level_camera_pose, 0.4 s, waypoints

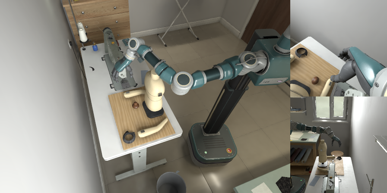R -121 771 764, 5 100 -3, -92 4 -40, 73, tips 15 3 125, 21 90 126, 4 91 126, -12 90 122, -28 92 108. Base. Camera 1102, 1 78 63, 100 -1 0
R470693441505600497408504460073t500500500i500500500m500500500r500500500l500500500 B500500500

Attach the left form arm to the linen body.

R469712422503600506434506425073
